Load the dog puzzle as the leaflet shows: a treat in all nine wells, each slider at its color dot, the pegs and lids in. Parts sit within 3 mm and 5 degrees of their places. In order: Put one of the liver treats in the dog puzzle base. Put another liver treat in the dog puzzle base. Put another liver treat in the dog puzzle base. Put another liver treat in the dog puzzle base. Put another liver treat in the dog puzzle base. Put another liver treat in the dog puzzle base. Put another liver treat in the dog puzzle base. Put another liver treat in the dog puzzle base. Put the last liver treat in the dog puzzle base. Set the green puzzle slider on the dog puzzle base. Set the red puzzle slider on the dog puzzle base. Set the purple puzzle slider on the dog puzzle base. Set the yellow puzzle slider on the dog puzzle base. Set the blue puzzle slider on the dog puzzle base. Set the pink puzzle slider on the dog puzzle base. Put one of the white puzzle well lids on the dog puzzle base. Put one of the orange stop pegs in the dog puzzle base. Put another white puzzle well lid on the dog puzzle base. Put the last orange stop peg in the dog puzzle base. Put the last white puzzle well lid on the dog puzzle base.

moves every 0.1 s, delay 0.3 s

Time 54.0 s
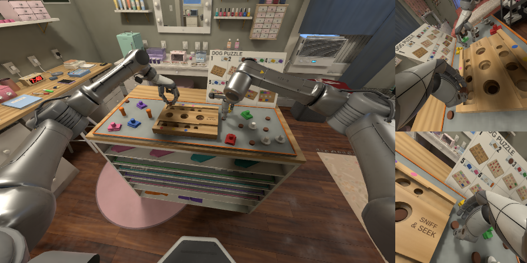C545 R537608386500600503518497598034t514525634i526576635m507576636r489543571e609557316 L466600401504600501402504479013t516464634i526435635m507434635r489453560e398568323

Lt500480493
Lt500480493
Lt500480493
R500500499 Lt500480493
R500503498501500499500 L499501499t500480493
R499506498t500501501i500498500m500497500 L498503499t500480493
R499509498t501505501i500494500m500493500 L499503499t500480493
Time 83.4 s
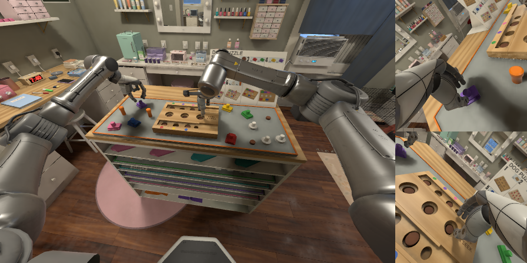C545 R510601382500600504493496600034t514525634i525576635m507576635r489543571e594554323 L418603416502600503435504424031t515473634i526426635m506426635r489457572e385573313

R559499502500503500500
R559499502500502500500
R558499501500502500500
R558500501500503500500
R558500502
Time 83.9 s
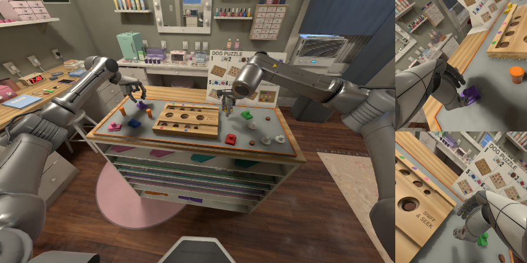C545 R540601383500600504498496600034t514525634i525576635m507576635r489543571e617553311 L418604417502600503435504424031t515473634i526426635m506426635r489457572e385573313

R559499502500502500500
R558500502500502500500
R556502501500503500500
R549505501
R541508501
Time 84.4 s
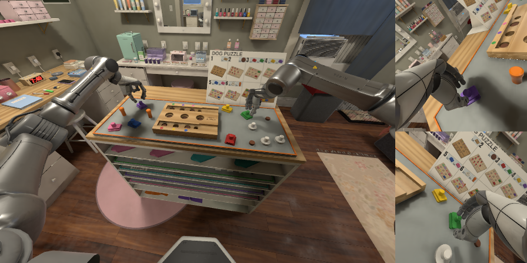C545 R571601385500600504502496600034t514525634i525576635m507576635r489543571e634552295 L418604417502600503435504424031t515473634i526426635m506426635r489457572e385573313

R527510501
R514512500
R506510499
R501506499
R499502499
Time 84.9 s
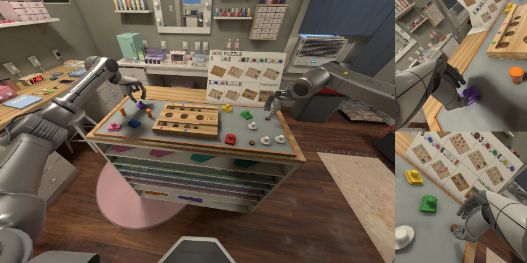C545 R594605386500600504504496600034t514525634i525576635m507576635r489543571e641552285 L417603417502600503435504424031t515473634i526426635m506426635r489457572e385573313

hold
hold
hold
hold
hold
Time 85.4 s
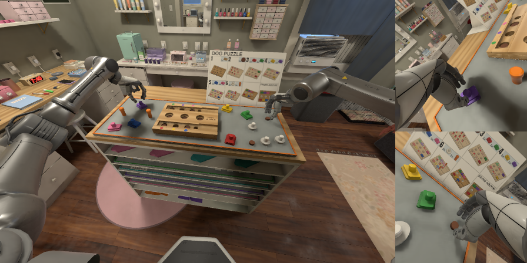C545 R596608386500600504504496600034t514525634i525576635m507576635r489543571e642554284 L418604417502600503435504424031t515473634i526426635m506426635r489457572e385573313

R499499499
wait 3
R499502497500501500500
R498505497t500501500i500499500m500498500
R499509497t501504500i500495500m500495500
R500511498t501508500i500492500m500492500
R500509499t502510500i500490500m500490500
R500505499t501509501i500495500m500495500
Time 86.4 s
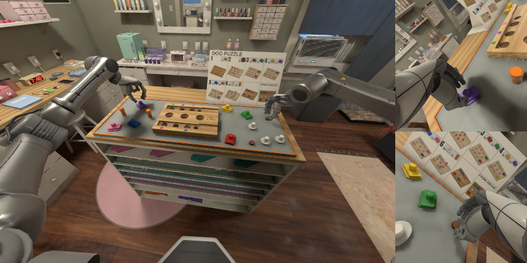C545 R595609385500600504505496600034t514525634i525576635m507575635r489543571e642554284 L418604417502600503435504424031t515473634i526426635m506426635r489457572e385573313

R500502499t500502500i500495500m500496500
R500502499t500502499i500498500m500497499
Rt501509496i499494498m499493497r500500498
Rt501518493i498491496m499490495r500500497
Rt502520493r500500497
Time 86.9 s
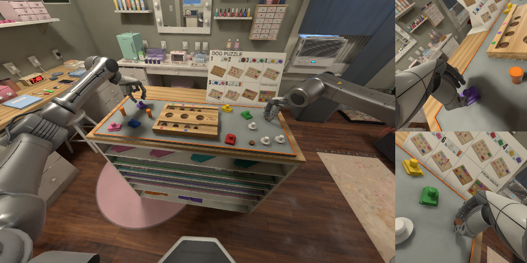C545 R595613385500600504505496600017t516534635i526567636m507567636r489543571e642556285 L418603417502600503435504424031t515473634i526426635m506426635r489457572e385573313

R500498499t502520493i499491497m500491496r500500497
R499494499t501519494r500500497
R497487500t501519494r500500497
R492480500t501519494r500501497
R480475501t501519494m499490496r500501497
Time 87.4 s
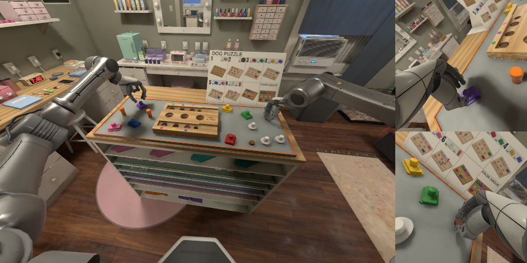C545 R595613385500600504505496600014t516535633i525565635m507565635r489544568e642556285 L418604417502600503435504424031t515473634i526426635m506426635r489457572e385573313

R466475503t501518494r500501497
R453481504t501518494r500501497
R446487505t501518494
R443492506500500499500t501518494r500501499
R442494506t501518494r500501499
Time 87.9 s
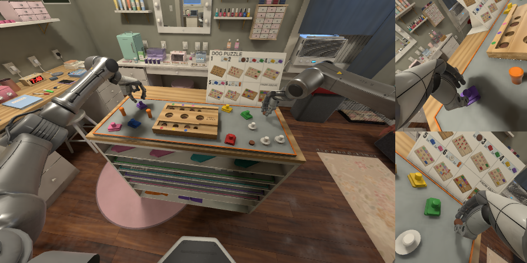C545 R587604386500600504505496600013t516535633i526565635m507565635r489545563e639552289 L417603417502600503435504424031t515473634i526426635m506426635r489457572e385573313

R442495505t501518494i498491497
R443496505500500500500t501518494
R443497505t501518494
R443497505t501518494
R442496505t501518494e454504528
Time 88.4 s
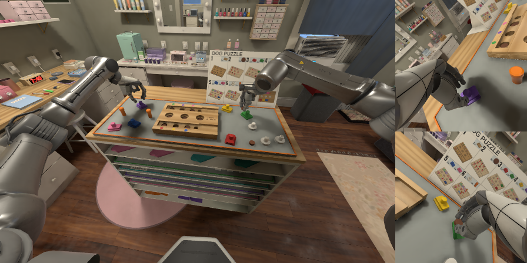C545 R558599390501600504505496600013t516535633i526565635m506565635r489546560e624552305 L418604417502600503435504424031t515473634i526426635m506426635r489457572e385573313

R442496505t501518494
R443496505t501518494
R444495505t500518494
R444496505t500518494
R444497506t500518494
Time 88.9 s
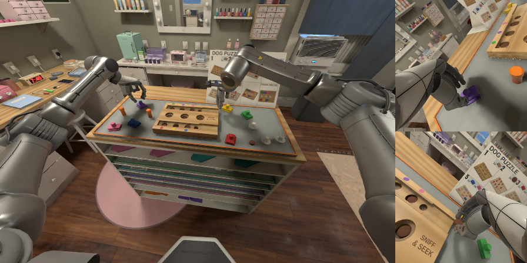C545 R527598393501600503505497600013t516535633i526565635m506565635r489546560e601552320 L418603417502600503435504424031t515473634i526426635m506426635r489457572e385573313

R444498505t500518494
R447499505t500518494e445503508
R455501504t500518494
R464504503t500518494
R478507502t500518494
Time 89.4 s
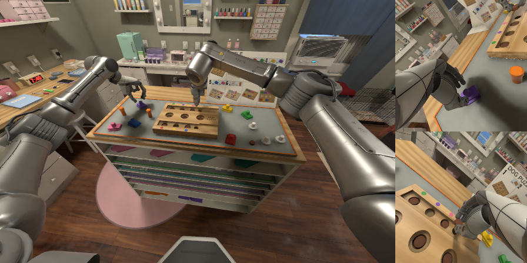C545 R497597397501600503505497600013t516535633i526565635m506565635r489546560e574549329 L418603416502600503435504424031t515473634i526426635m506426635r489457572e385573313

R489509501t500518494
R497508500t500518494
R500505499t500518494
Rt500518494
Rt500518494
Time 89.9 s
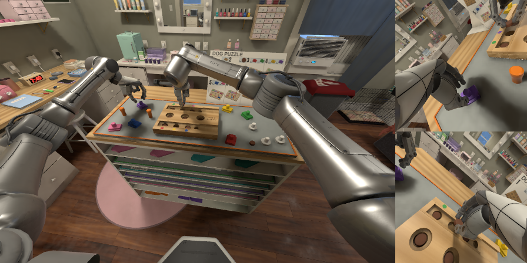C545 R481600399501600503505497600013t516535633i526565635m506565635r489546560e557551330 L418604416502600503435504424031t515473634i526426635m506426635r489457572e385573313

Rt500518494
Rt500518494
Rt500518494
Rt499518494
R502499498t499518494
R503499498t499518494
Rt499518494
Rt499518494
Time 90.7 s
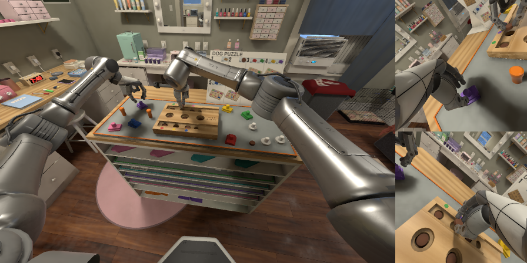C545 R480602399501600504505496600013t516535633i526565635m506565635r489546560e557552330 L418604416502600503435504424031t515473634i526426635m506426635r489457572e385573313

Rt499518494
Rt499518494
R501500499t499518494
R501501500t499518494
R502502500t499518494
R502503499t499518494
R501503499t499509497i499495498m500495498
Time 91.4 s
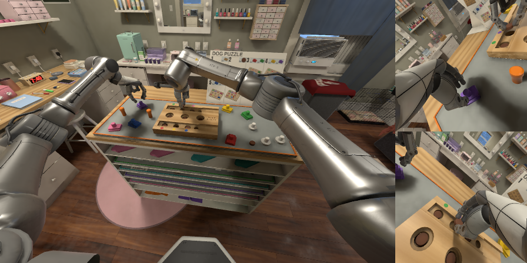C545 R481602399501600504505496600013t516535633i526565635m506565635r489546560e557552330 L418604416502600503435504424031t515473634i526426635m506426635r489457572e385573313

Rt500499500i500499500m500499500
R501500499i500501500m500501500
hold
Rt500501500i500502500m500501500
R501499498t500500499m500501500
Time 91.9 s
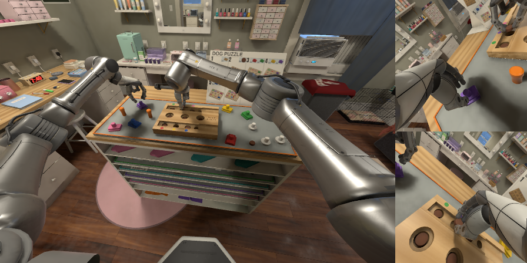C545 R481604399501600504505496600015t516534633i526565635m507565635r489546560e557553330 L418604416502600503435504424031t515473634i526426635m506426635r489457572e385573313

Rt499496500i500505500m500505500r500500501
Rt499492500i500508500m500511499r500498505
Rm500509499r500499506
Rt499496500m500505500r500499506
Rt500500501r500499506
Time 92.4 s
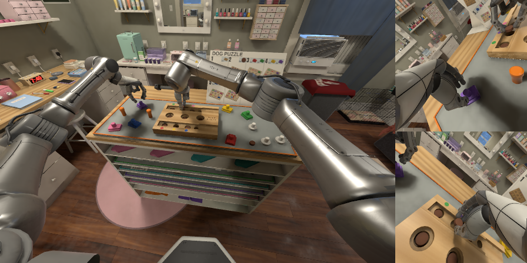C545 R481604399501600504505496600019t516532633i526567635m507567636r489546560e557553330 L418604416502600503435504424031t515473634i526426635m506426635r489457572e385573313

Rm500499500r500499505
R503497497m500499500
R507495495
R513494491
R521495485500498500500
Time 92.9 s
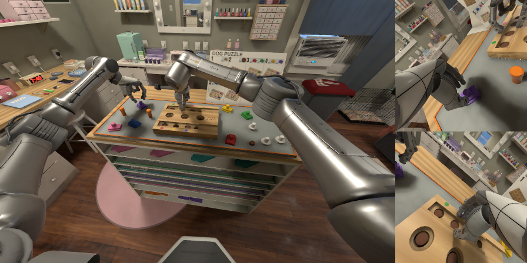C545 R481604399501600504505496600034t514526634i526575635m507576635r489544570e557553330 L418604416502600503435504424031t515473634i526426635m506426635r489457572e385573313

R531495478500495500500
R540496472499492500500e553506495
R546497469499489500500
R549499467499488500500
R549499466499487500500
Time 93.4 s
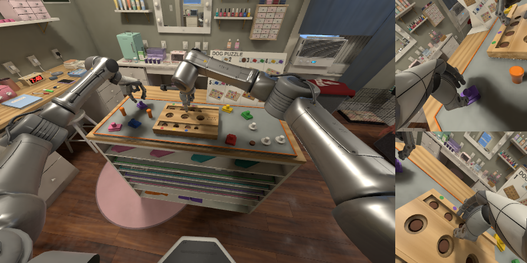C545 R489602393501600505502495600033t515526635i526575635m507576635r489544571e570552329 L418604416502600503435504424031t515473634i526426635m506426635r489457572e385573313

R550499465499487500500
R550499466498487500500
R550499466498487500500
R549500466499487500500
R549500466499487500500
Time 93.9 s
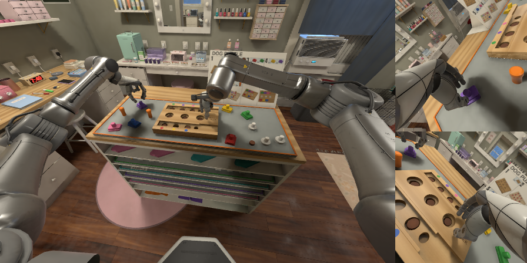C545 R511601378499600505483495598033t515526635i526575635m507576635r489544571e602554320 L418604416502600503435504424031t515473634i526426635m506426635r489457572e385573313

R550499466499487500500
R550500466499487500500
R549501466498487500500
R545503469498489500500
R539507473499492501500
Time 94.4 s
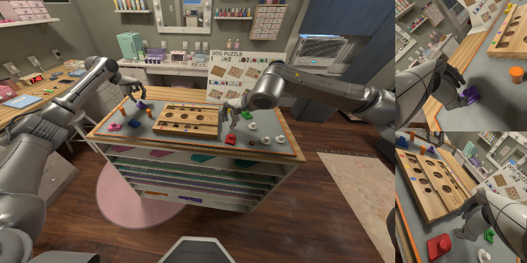C545 R539601359499600505458495591033t515526635i526575635m507576635r489544571e630552299 L418604417502600503435504424031t515473634i526426635m506426635r489457572e385573313

R530510480499495501500
R518512488
R508511494
R503508497
R501505498
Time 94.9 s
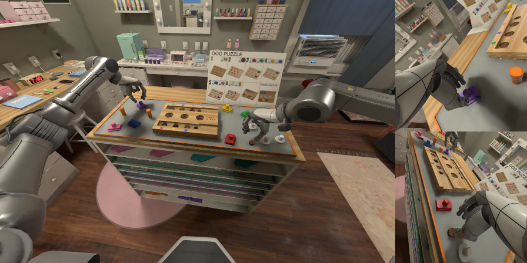C545 R559604345498600504444496583033t515526635i526575635m507576635r489544571e647549274 L418604417502600503435504424031t515473634i526426635m506426635r489457572e385573313

hold
hold
hold
hold
hold
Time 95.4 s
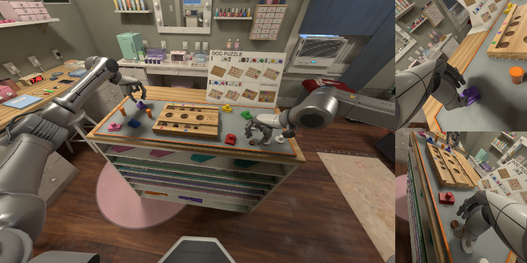C545 R562608343497600503443496582033t515526635i526575635m507576635r489544571e648550271 L418604417502600503435504424031t515473634i526426635m506426635r489457572e385573313

R499499500
R498499500
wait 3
R499502499501499500500
R499506498501499499500t500503499i500499500m500499500
R499510498t501506500i500495500m500495500
R499511499t501509500i500492500m500492500
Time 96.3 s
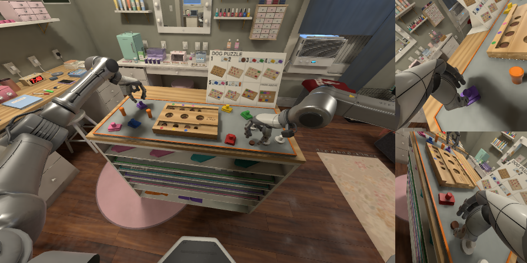C545 R562608343497600503443496582033t515526635i526575635m507576635r489544571e648550272 L418604417502600503435504424031t515473634i526426635m506426635r489457572e385573313

R500509499t501509500i500490500m500490500
R500506499t501504500i500495500m500495500
Rt500500499i499500500m501500500
Rt501508498i499497499m500498499r500500499
Rt501516495i498493498m500493497r500500497
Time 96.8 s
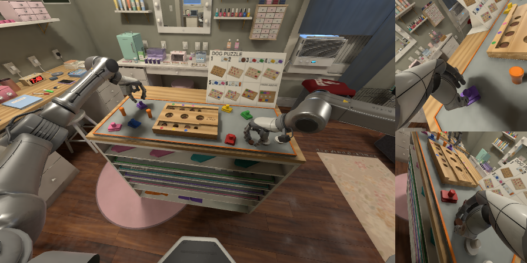C545 R561613343498600503443496582018t516534634i526568635m507568635r489544571e648553273 L418604417502600503435504424031t515473634i526426635m506426635r489457572e385573313

Rt502522493i498490497m499490496
Rt502520493r500500497
R500499499t502520493i499490496r500500497
R500496499t502520493m500491496r500500497
R498488500t501519493r500500497
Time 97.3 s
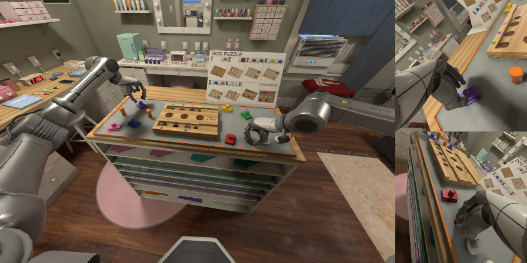C545 R561613343498600503443496582014t516536634i525566635m507566635r489544568e648553273 L418604417502600503435504424031t515473634i526426635m506426635r489457572e385573314

R494480500t501519493i498490497r500501497
R482476503t501519493r500501497
R469475507t501519493r500501497
R456480511t501519494r500501498
R449486513t501519494
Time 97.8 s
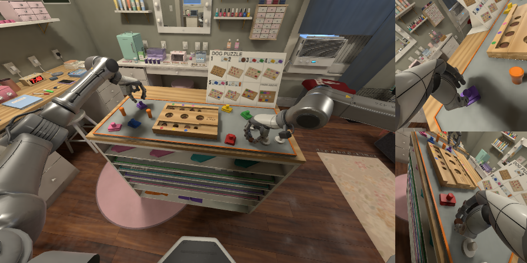C545 R559608344498600503443496582013t516537634i526566635m507566635r489545563e648551273 L418604417502600503435504424031t515473634i526426635m506426635r489457572e385573313

R445491513t501519494r500501499
R445493512t501519493
R445495512t501519493
R445495513t501519493
R446496513t501519493
